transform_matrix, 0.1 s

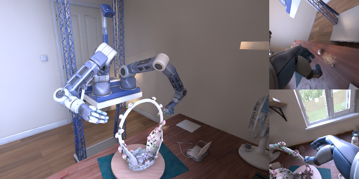R 721 -388 364, 38 82 -42, 91 -42 0, 36, tips 13 15 105, 20 63 105, 5 64 105, -9 34 56. L 585 260 107, 17 -8 -98, 40 92 -1, 15, tips 14 -20 90, 14 -59 92, 5 -37 62, -8 -34 56. Camera 1270 -669 678, -74 61 -30, 64 77 0
right matrix: 0.180 0.907 0.381 0.721 0.381 -0.421 0.823 -0.388 0.907 -0.003 -0.422 0.364; gripper: 0.036; thumb: 0.013 0.015 0.105; index: 0.020 0.063 0.105; middle: 0.005 0.064 0.105; ring: -0.009 0.034 0.056
left matrix: -0.903 0.396 0.167 0.585 0.388 0.918 -0.078 0.260 -0.184 -0.005 -0.983 0.107; gripper: 0.015; thumb: 0.014 -0.020 0.090; index: 0.014 -0.059 0.092; middle: 0.005 -0.037 0.062; ring: -0.008 -0.034 0.056

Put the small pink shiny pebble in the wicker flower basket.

right matrix: 0.180 0.907 0.381 0.721 0.381 -0.421 0.823 -0.388 0.907 -0.004 -0.421 0.363; ring: -0.009 0.033 0.055
left matrix: -0.904 0.418 0.092 0.591 0.413 0.908 -0.073 0.259 -0.114 -0.028 -0.993 0.077
